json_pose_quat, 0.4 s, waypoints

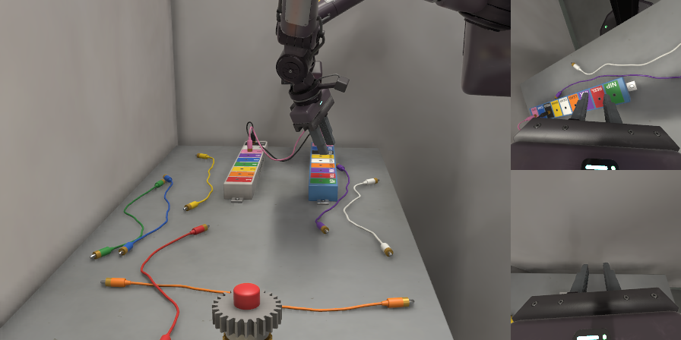R 635 -359 170, 31 -65 -70, -90 -43 0, 27. L 422 5 119, -22 -38 -90, 8 91 -40, 27. Base. Camera -12 1230 437, 43 -86 -28, -90 -44 -1
{"right": {"position": [0.635, -0.359, 0.170], "rotation": [0.207, 0.779, -0.493, 0.329], "gripper": 0.027}, "left": {"position": [0.422, 0.005, 0.119], "rotation": [0.099, -0.062, -0.973, 0.200], "gripper": 0.027}, "base": [0.000, 0.000, 0.000]}

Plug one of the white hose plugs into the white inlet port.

{"right": {"position": [0.635, -0.359, 0.169]}, "left": {"position": [0.393, -0.036, 0.098], "rotation": [0.034, -0.328, -0.904, 0.272]}}
